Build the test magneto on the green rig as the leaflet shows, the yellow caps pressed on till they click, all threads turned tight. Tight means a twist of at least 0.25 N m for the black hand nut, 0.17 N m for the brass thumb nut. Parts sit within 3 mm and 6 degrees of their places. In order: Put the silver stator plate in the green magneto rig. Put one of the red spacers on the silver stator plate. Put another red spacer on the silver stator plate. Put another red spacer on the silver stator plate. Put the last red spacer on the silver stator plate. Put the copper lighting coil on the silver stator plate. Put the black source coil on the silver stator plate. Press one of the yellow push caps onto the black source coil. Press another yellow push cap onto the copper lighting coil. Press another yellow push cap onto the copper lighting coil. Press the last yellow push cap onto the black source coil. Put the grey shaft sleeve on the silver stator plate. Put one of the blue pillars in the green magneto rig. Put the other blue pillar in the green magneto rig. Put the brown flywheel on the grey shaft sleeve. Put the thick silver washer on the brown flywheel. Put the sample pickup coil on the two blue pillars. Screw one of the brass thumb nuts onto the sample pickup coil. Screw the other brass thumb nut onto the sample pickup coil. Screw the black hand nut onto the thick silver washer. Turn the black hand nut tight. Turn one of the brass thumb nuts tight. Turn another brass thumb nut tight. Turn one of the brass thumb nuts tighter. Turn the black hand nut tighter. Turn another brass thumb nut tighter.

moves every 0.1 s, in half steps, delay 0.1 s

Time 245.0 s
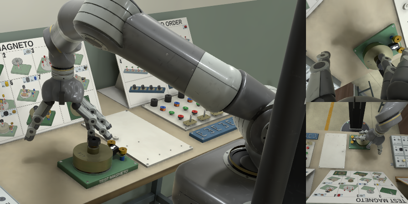C524 R463674568505600501599495512149t500407676i530625657m500579682r470624657e490563482

R510500441m500514495
R489500446m500504498
R472502462m500498501e498512467
R462500480m500495502
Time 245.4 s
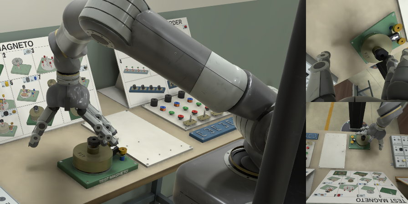C524 R464674557505600501599495511152t500407676i530625657m500599674r470624657e492562473

R456500504m500492503
R459500523m500491504
R475500543m500490504
R492500560m500490504
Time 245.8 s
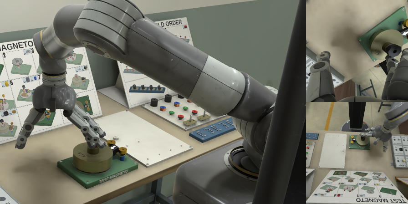C524 R455674557505600500600495507152t500407676i530625657m500596676r470624657e489567476

R515502563m500495502
R534500545
R545498517m500507498
R548500495m500511496
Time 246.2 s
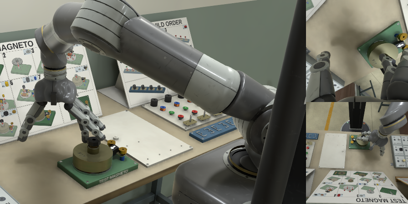C524 R458674568505600500599495509149t500407676i530625657m500579682r470624657e489566483

R541500475m500514495
R529502456m500517494
R510500441m500514495
R488498448m500504498
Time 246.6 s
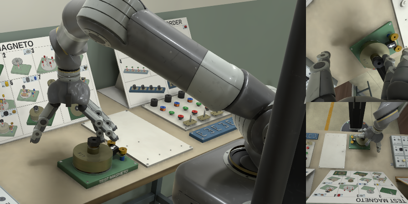C524 R466674563504600501599495512152t500407676i530625657m500596676r470624657e492561477

R472500464m500499501
R462500478m500496502
R457496490m500493503e490518491
R462494497m500491504
